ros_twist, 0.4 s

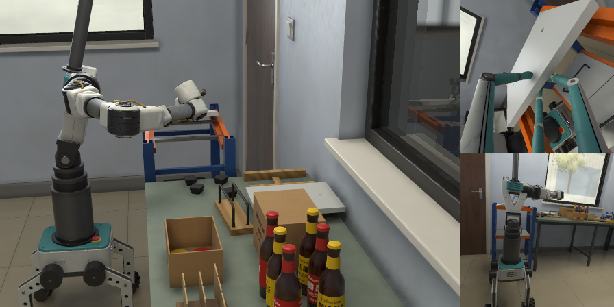R 478 -18 915, -3 84 -54, 2 -54 -84, 9, tips 0 -16 195, 3 8 200, -3 8 200. Base. Camera 390 -2432 1620, 11 93 -34, 99 -12 -1

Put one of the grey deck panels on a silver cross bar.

twist: {linear: {x: 0.000, y: -0.003, z: -0.042}, angular: {x: 0.00, y: 0.00, z: 0.00}}
gripper: {position: 0.069}
thumb: {thumb_x: 0.000, thumb_y: 0.000, thumb_z: 0.000}
index: {index_x: 0.000, index_y: 0.000, index_z: 0.000}
middle: {middle_x: 0.000, middle_y: 0.000, middle_z: 0.000}
cmd_vel: {linear: {x: 0.000, y: 0.000}, angular: {z: 0.000}}
